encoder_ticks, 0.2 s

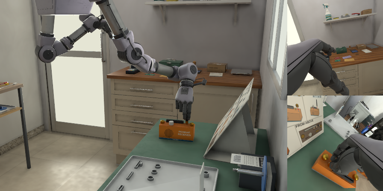R joints 22 0 49 -23 -101 142, 417 -360 106, 0 0 -100, -77 -64 0, 4, tips 15 38 124, 21 56 124, 5 57 125, -12 43 56, -28 40 51. L joints -15 9 140 -18 -62 56, 438 332 452, 62 -12 -77, -64 -66 -41, 96, tips 15 13 123, 26 -106 124, 5 -107 125, -16 -106 122, -40 -102 103. Torso joints 711. Base. Camera -487 -1280 550, 56 79 -26, 81 -58 -1
2297,2048,2610,1783,904,3662,4,15,38,124,21,56,124,5,57,125,-12,43,56,-28,40,51,1883,2147,3641,1845,1341,2688,96,15,13,123,26,-106,124,5,-107,125,-16,-106,122,-40,-102,103,711,0,0,2048

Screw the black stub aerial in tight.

2296,2049,2611,1785,902,3660,0,17,55,117,20,48,121,5,48,121,-12,42,56,-27,40,51,1882,2148,3642,1845,1340,2688,96,15,13,123,26,-105,124,5,-107,125,-16,-106,122,-40,-102,103,711,0,0,2048
